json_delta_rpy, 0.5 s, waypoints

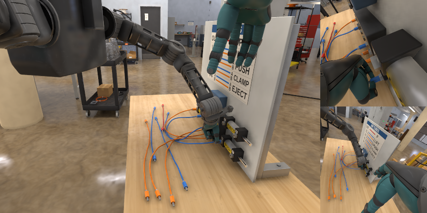R 509 -245 512, -17 7 -98, 39 92 0, 96, tips 15 -12 123, 21 106 124, 4 106 125, -13 107 122. L 554 213 52, 36 -22 -91, 34 -88 34, 2, tips 14 -35 106, 18 -58 109, 7 -45 62, -10 -43 55. Base. Camera 478 -629 575, -22 90 -38, 97 24 0

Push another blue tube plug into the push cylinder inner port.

{"right": {"position": {"x": 2.6, "y": 1.6, "z": 1.0}, "rotation": {"roll": 0.1, "pitch": -0.2, "yaw": 0.0}, "thumb": {"thumb_x": -0.1, "thumb_y": 0.1, "thumb_z": 0.0}}, "left": {"position": {"x": 6.1, "y": 3.3, "z": 1.4}, "rotation": {"roll": -0.3, "pitch": -0.1, "yaw": -0.1}, "grip": 0.00, "thumb": {"thumb_x": 7.0, "thumb_y": -21.8, "thumb_z": -14.0}, "index": {"index_x": 5.1, "index_y": 21.5, "index_z": -16.8}, "middle": {"middle_x": 0.0, "middle_y": 0.0, "middle_z": -0.1}, "ring": {"ring_x": 0.0, "ring_y": 0.0, "ring_z": -0.1}}, "base": {"forward": 0.1, "left": 0.0, "turn_left": 0.0}}
